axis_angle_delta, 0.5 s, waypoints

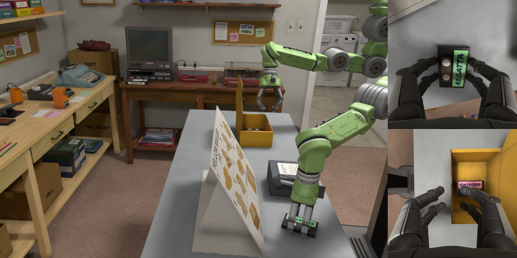R 547 -28 1019, -3 34 -94, 99 10 0, 29, tips 18 -23 147, 18 23 146, -18 23 146, -18 -23 146. L 497 613 896, 0 0 -100, -33 -95 0, 57, tips 19 37 146, 18 -36 146, -18 -36 146, -18 37 147. Base. Camera 710 1405 1522, 12 -91 -40, -99 -13 1

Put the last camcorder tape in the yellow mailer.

right position: 0.1 -0.6 0.0; gripper: 3.0; thumb: 0.0 -0.1 0.0; index: 0.0 0.0 0.0; middle: 0.0 0.0 0.0; ring: 0.0 0.0 0.0
left position: 0.0 0.0 0.8; rotation: -0.69 -0.30 -0.65 0.8; gripper: 3.7; thumb: 0.0 -2.0 -0.4; index: 0.0 2.8 -0.7; middle: 0.0 2.7 -0.7; ring: 0.0 -2.8 -0.7
base: 0.0 0.0 0.0
